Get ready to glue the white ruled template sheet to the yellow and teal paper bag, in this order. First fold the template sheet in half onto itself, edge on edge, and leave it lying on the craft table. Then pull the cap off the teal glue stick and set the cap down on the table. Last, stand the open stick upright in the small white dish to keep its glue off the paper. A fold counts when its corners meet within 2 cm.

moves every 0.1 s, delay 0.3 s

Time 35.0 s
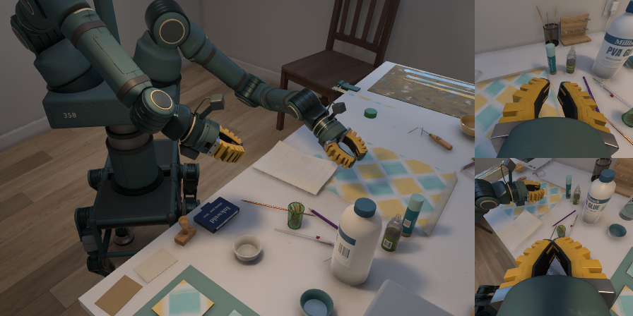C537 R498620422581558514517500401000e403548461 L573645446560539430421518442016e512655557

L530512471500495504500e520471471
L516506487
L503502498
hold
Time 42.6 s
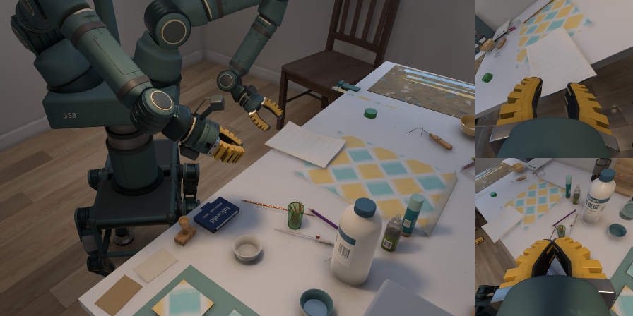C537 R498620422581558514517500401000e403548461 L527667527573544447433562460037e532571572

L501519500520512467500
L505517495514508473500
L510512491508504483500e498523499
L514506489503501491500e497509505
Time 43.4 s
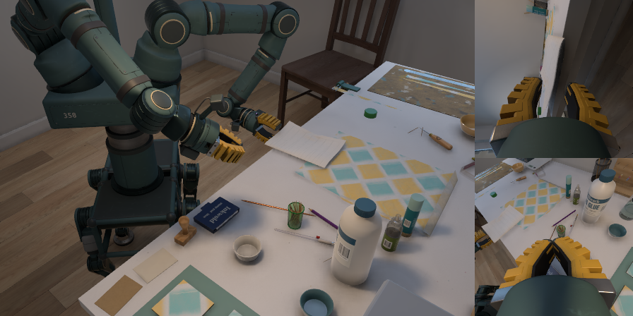C537 R498620422581558514517500401000e403548461 L531677524579513440489599508037e535599571

hold
L500500500500500500463
hold
hold
hold
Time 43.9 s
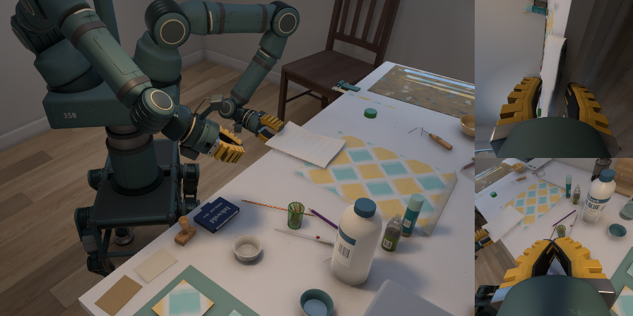C537 R498620422581558514517500401000e403548461 L532677523579514440489599508037e535599571

hold
hold
hold
hold
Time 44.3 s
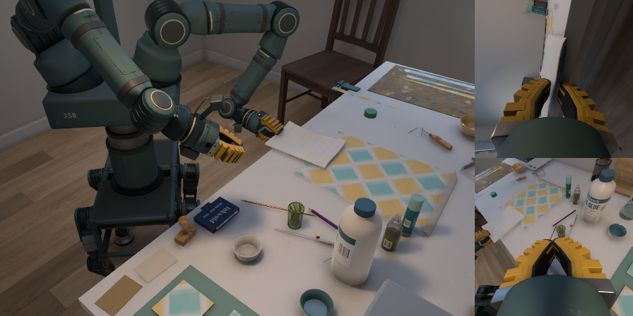C537 R498620422581558514517500401000e403548461 L532677523579514440489599508001e535599571

hold
hold
hold
hold
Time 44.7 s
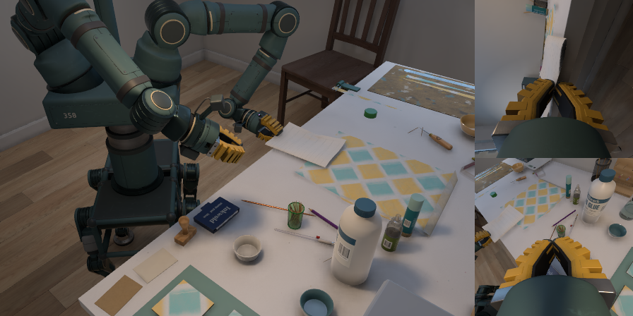C537 R498620422581558514517500401000e403548461 L532677523579514440489599508000e535599571

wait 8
L501485499501500501500
L503470497503500503500
L509461493506500508500
L514462489510500513500
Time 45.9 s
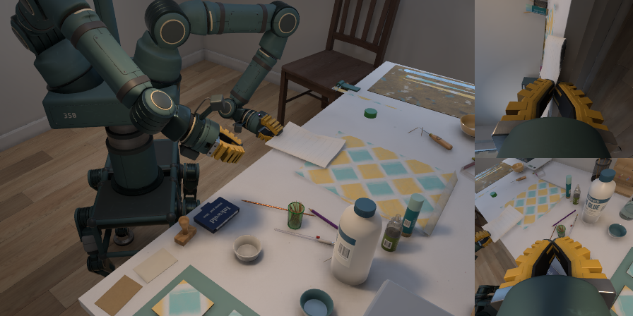C537 R498620422581558514517500401000e403548461 L532677523579514440489599508000e535599571

L518464486513500517500e490411477
L520464484514500519500e477405481
L520465484515500521500e463406484
L520465484516501521500e454411475
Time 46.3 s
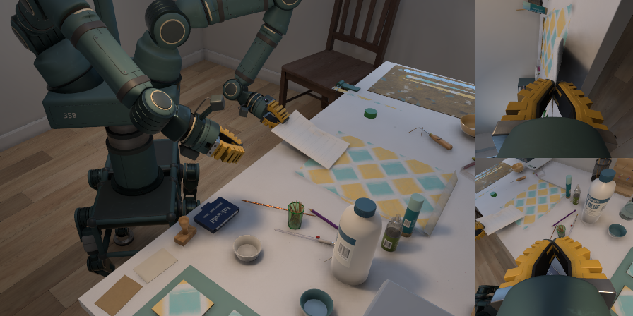C537 R498620422581558514517500401000e403548461 L537662520576531443475595519000e535576566

L520465484517501522500e449419463
L519465484517500522500
L517466484516500522500
L517467485517500523500
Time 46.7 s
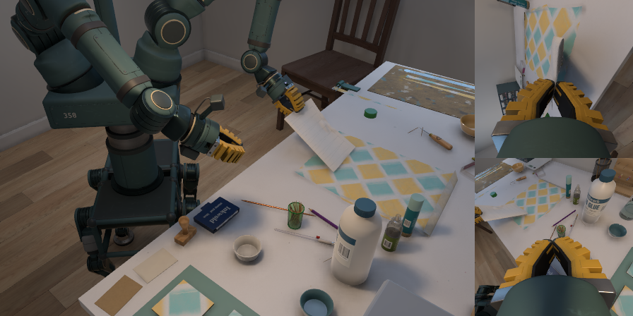C537 R498620422581558514517500401000e403548461 L545647513562563453450578538000e522538558

L515468486518500524500
L514468485518500524500
L513469486518500524500
L512470488518500524500
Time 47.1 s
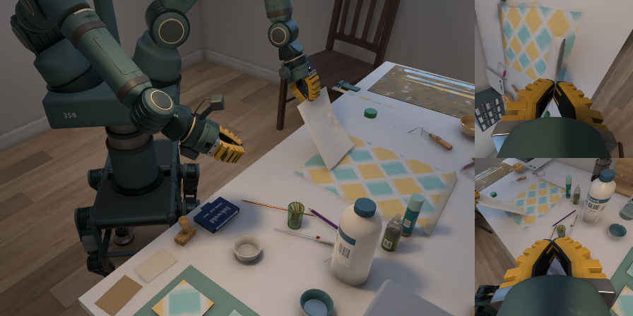C537 R498620422581558514517500401000e403548461 L553633506538588471430547553000e503516543

L508479492514500518500
L503491496
hold
hold
